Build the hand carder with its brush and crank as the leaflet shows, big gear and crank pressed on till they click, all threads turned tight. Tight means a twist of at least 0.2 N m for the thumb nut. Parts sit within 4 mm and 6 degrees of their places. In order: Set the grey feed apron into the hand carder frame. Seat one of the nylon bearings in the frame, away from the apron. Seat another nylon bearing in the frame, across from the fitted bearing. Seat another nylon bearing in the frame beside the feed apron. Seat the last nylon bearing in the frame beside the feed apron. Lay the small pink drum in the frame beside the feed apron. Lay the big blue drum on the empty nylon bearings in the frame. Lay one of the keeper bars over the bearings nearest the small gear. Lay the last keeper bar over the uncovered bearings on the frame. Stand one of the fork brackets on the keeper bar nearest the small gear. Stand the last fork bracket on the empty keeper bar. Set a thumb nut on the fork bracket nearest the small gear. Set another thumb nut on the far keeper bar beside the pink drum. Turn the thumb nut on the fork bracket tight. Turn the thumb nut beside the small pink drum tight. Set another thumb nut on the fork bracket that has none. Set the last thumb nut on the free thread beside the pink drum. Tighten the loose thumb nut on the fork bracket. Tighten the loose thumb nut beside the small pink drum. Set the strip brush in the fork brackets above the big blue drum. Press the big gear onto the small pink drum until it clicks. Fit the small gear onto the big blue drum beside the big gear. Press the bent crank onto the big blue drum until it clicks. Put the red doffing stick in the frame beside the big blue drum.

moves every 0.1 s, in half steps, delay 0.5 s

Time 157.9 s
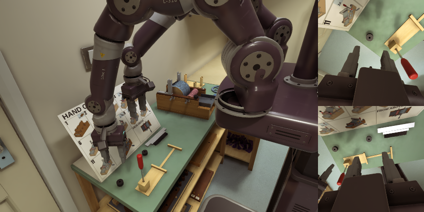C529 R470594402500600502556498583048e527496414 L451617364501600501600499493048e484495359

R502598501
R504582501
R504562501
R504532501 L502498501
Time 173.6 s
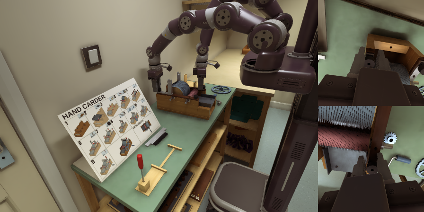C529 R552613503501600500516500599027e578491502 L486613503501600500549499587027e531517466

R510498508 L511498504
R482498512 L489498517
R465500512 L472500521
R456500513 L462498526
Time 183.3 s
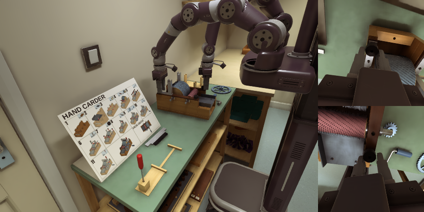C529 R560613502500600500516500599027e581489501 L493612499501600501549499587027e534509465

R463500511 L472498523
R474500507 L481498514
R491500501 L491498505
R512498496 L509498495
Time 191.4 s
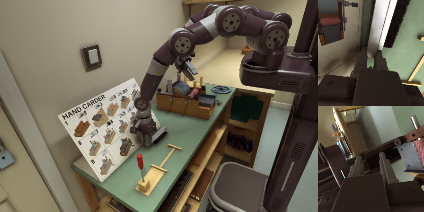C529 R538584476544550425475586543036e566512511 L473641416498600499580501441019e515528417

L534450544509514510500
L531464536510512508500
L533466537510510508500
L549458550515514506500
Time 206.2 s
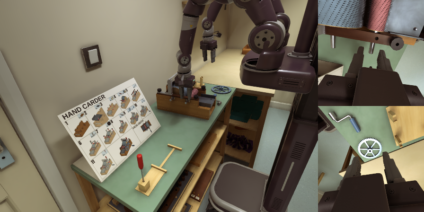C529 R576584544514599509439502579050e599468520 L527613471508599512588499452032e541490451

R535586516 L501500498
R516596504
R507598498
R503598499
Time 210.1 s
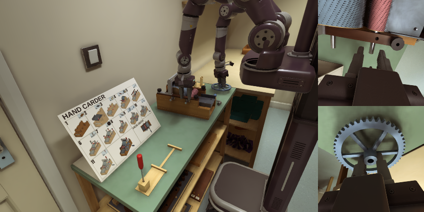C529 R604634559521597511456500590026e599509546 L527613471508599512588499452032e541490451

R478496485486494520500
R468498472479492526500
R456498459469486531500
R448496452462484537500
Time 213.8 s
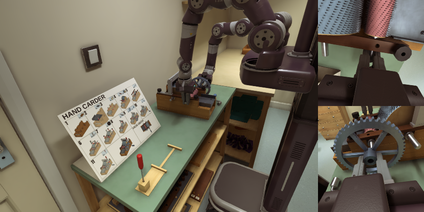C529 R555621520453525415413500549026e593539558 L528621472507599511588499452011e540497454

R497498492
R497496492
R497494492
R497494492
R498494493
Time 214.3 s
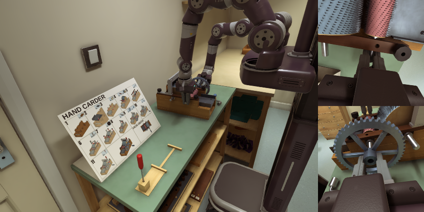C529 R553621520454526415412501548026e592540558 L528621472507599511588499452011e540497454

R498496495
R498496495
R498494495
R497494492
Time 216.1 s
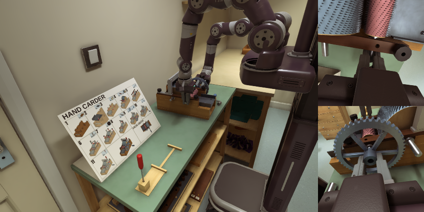C529 R551620517454526415412501548026e590539556 L528621472507599511588499452011e540497454

R493496484
hold
hold
R492498482
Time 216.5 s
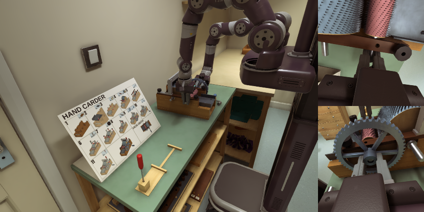C529 R549621514454526415412501548026e588539554 L528621471507599511588499452011e540497454

R489498479
R489496474
R488496471
R487496473
R487498473
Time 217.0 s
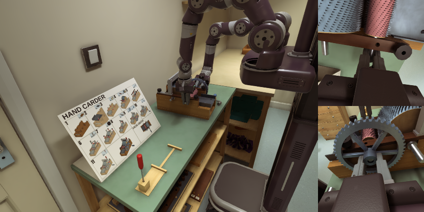C529 R549620514454526415412500548026e587538554 L528621471507599511588499452011e539497453

hold
hold
R492498482
R497498490
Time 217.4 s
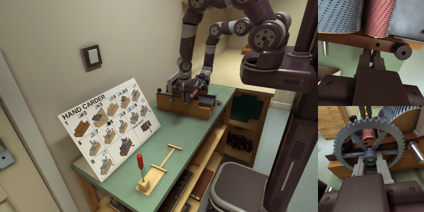C529 R549620514454526415412500548026e587538553 L528621471507599511588499452011e539497453

R503498499
R504498506
R506498507
hold
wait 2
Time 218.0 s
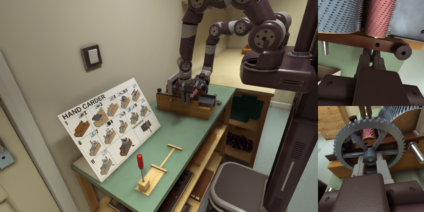C529 R549620514454526415412500548026e587538553 L528621471507599511588499452011e539497453

R503498499
hold
hold
hold
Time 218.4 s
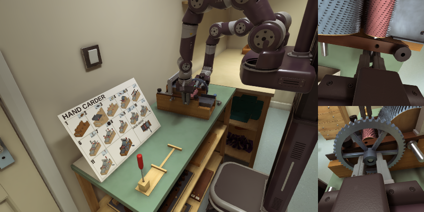C529 R549621514454526415412501548026e588539554 L528621472507599511588499452011e540497454

R501498498
hold
hold
hold
R503498499500500500513 L500498500503500499521
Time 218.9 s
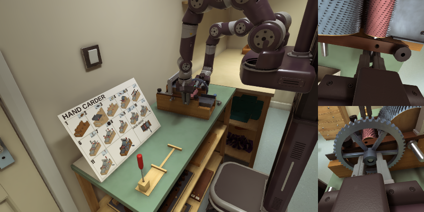C529 R549621514454526415412501548026e588539554 L528621472507599511588499452011e540497454

hold
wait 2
R503496503 L501492498
R513490522 L500472496
R522488537503502497500 L491456496503500499500
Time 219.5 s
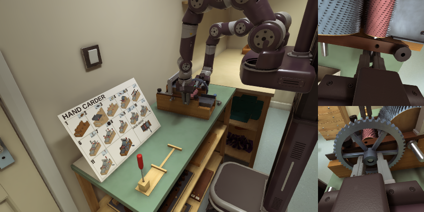C529 R549621514454526415412500548039e588539554 L528621472507599511588499452023e539497454

R524498531514508491500 L459458512509500495500
R518510516527516481500 L430468526514500491500
R508522501537522472500 L417480532517500490500
R506528491542526469512 L418488532519500490500
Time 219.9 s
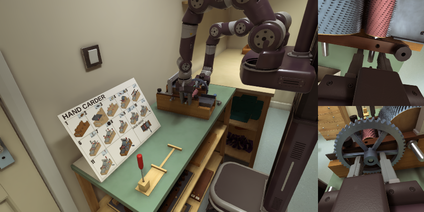C529 R550621515454526415412501548039e588539554 L528620472507599511588499452032e540497453

R507528492542524469500 L445502526514500493500
R511524494534520475500 L474512518508500497500
R509528493519512484500 L492510510
R506530496
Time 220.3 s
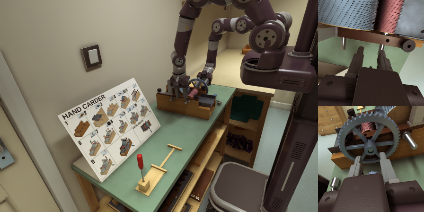C529 R554621521451537421416502554039e591532558 L519612474511598517588499452032e537492450

R503518497503500499500
hold
hold
R501500498500500500490
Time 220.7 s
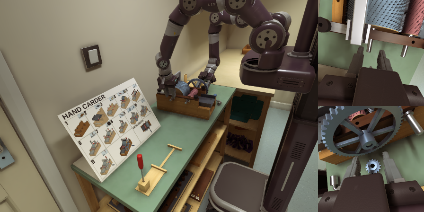C529 R555627520450567446427501568051e586519552 L507613480517595526588498452032e530499448

R495516496
R491534494
R495540496
R499534497501500503500
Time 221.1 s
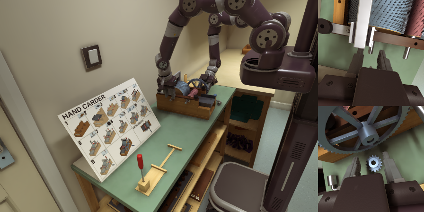C529 R556631519451571449428500569051e584521550 L506613481516595527588499452032e530499448

R503520499
R503506499500500500460
R503500499
hold
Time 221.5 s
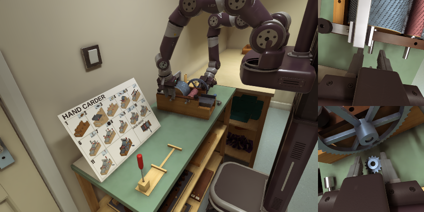C529 R555635519451571449428501569041e583525550 L506613481516595527588499452032e530499448

hold
R500496500
R501480503499504497500
R503462503497512492500
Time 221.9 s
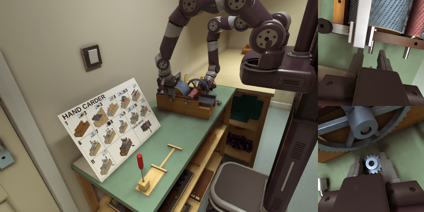C529 R555640518451570449428500569032e583530550 L506613481516595527588499452032e530499448

R502466507488526480500
R503478510480540469500
R502484512476548463500
R501486513476552463500
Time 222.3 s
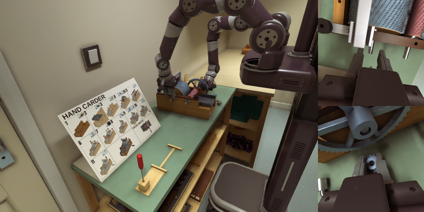C529 R555639518451571449428501569023e583530550 L506613481516595527588499452032e530499448

R500488515476552463500
R500488517473550464500
R496484516467550470500
R492482516461550478500
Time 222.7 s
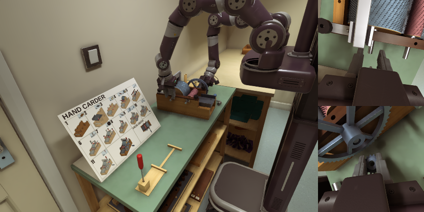C529 R555633521453574453448520583023e583522549 L506613481516595527588499452032e530499448

R487482516458550481500
R484482519457552483500
R483482521457552483500
R480482522456552485500
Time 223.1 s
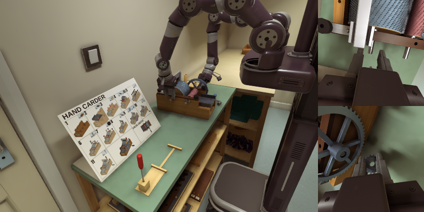C529 R554631524456578455491545589023e583517548 L506613481516595527588499452032e530499448

R475480525455550493500
R470480527456550502500
R469478529456552508500
R469478531455552510500
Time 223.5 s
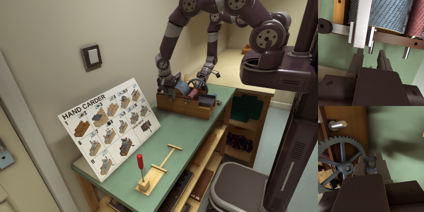C529 R551627528449570450530568567023e586518552 L506613481516595527588499452032e530499448

R466478532457550511500
R467480528460548510500
R471486512471534508500
R478492496485520505500
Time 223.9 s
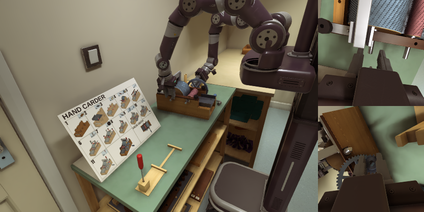C529 R545624534433556451551582526023e590522556 L506613481516595527588499452032e530499448

R488494491
R498496495497502501500
hold
hold
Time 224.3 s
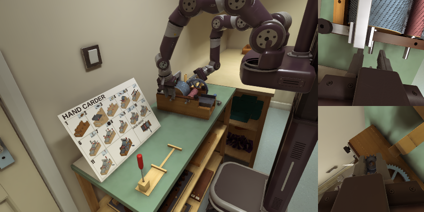C529 R538620540415538464547586481023e592528558 L506613481516595527588499452032e530499448

hold
R504496495502500501500
R506492491
R506492490502502501500
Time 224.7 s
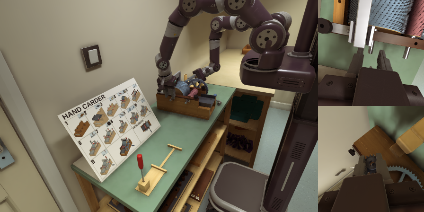C529 R535619539412535467544586475023e590530556 L506613481516595527588499452032e530499448

R506492490
R503494493502500501500
R498500495
R494504498
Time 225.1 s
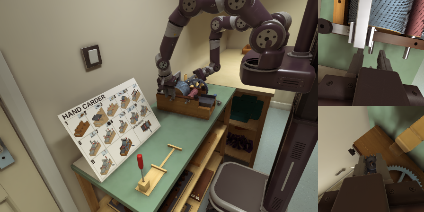C529 R536619539412535467544586475023e590530556 L506613481516595527588499452032e530499448

R492504499
R492504499
R493504497
R494502498
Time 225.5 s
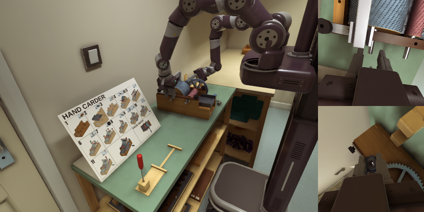C529 R536618537412536468544587476023e589529556 L506613481516595527588499452032e530499448

R494502500
R494502500
R494502500
R503498499
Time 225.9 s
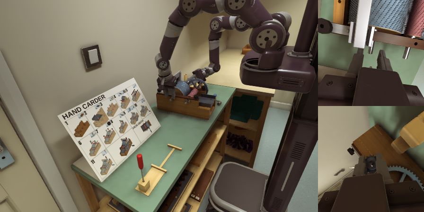C529 R534619537412536468544587476023e588530555 L506613481516595527588499452032e530499448

hold
hold
hold
hold
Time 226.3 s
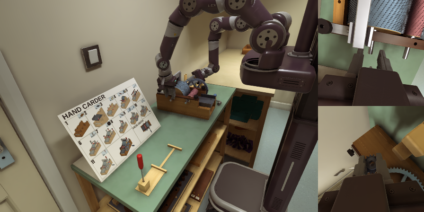C529 R533620537412535468543587476023e587531554 L507613481516595527588499452032e530499448

hold
R499498497499500502500
hold
R499496497
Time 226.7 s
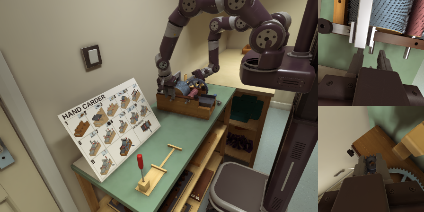C529 R533620537412536468544587476023e588531554 L506613481516595527588499452032e530499448

R500492496
R502490494
R503492493
R506496491
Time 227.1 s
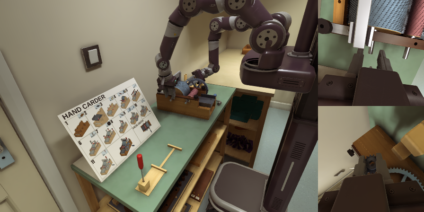C529 R533620537412535468543587476023e587531554 L507613481516595527588499452032e530499448

R506500490
R506502491
R503504493
R498504495
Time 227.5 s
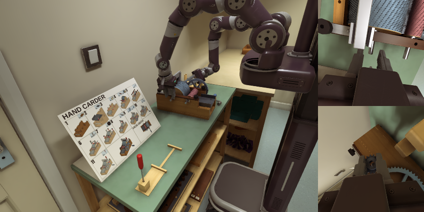C529 R533619537412535469543587476023e587530554 L506613481516595527588499452032e530499448

R496502499
R495502502
R495500502
R498498499
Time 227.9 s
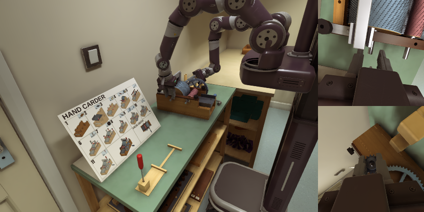C529 R534619536412535469543587476023e588530554 L507613481516595527588499452032e530499448

R500496496
R502496494
hold
hold
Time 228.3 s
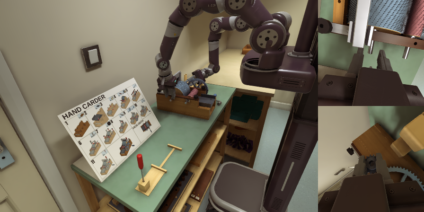C529 R533620536412534468543587476023e587531554 L507613480516595527588499452032e530499448

hold
hold
hold
R499498497
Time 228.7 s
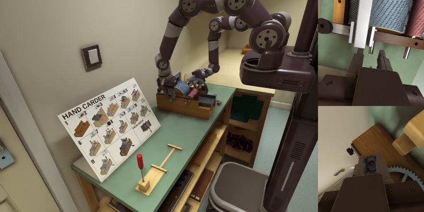C529 R533619536412535468543587476023e587531553 L506613481516595527588499452032e530499448

R498498493
R497498490
R495498490
R495498490
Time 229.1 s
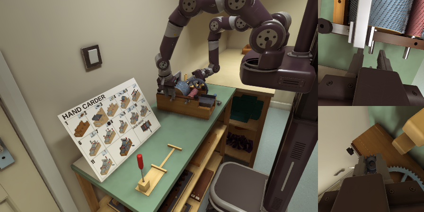C529 R533619536412535468543587476023e587531553 L506613481516595527588499452032e530499448

R497496490
R497496490498500499500
R495498490
R495498490
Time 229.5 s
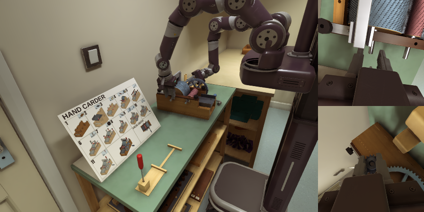C529 R532619534412535468543587476023e586531553 L506613481516595527588499452032e530499448

R497498490
R497496490
R498496488
R496498488
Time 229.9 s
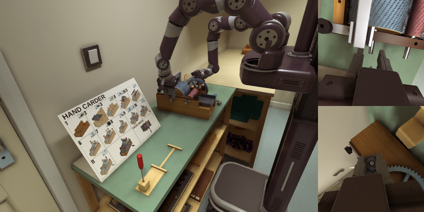C529 R531619532412535468544587475023e585530551 L506613481516595527588499452032e530499448

R495498490
R497498490
R497496490
R497496490
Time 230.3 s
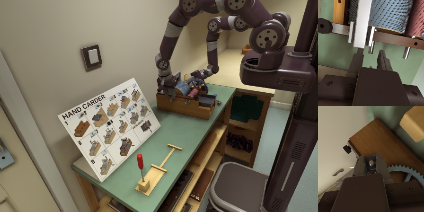C529 R530619530412535468544586475023e583530549 L506613481516595527588499452032e530499448

R495498490
R497498490
R503498499
hold
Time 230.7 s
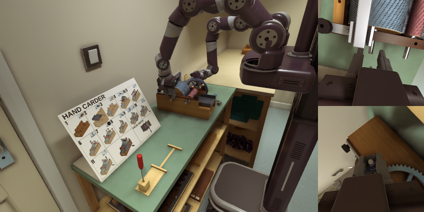C529 R529619528412535468544587475023e582531548 L506613481516595527588499452032e530499448

hold
hold
hold
hold
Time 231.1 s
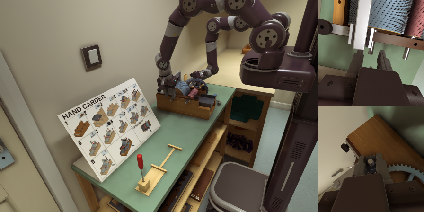C529 R529619528412535468544587475023e581530546 L507613481516595527588499452032e530499448

R501498498500500500512
hold
hold
hold
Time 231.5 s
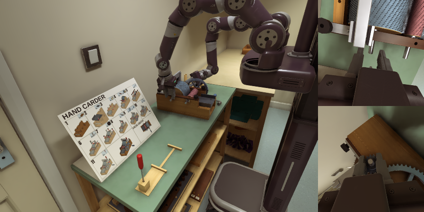C529 R529619528412535468544587475023e581530547 L506613481516595527588499452032e530499448

R506498507
R519498529
R528494548
R533478554
R532456545502500501515
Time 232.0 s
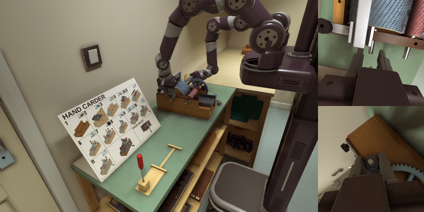C529 R529619528412535468544587475035e581530547 L506613481516595527588499452032e530499448

R529424514
R527412485505490498500
R530440469518466492500
R534476464531444486500
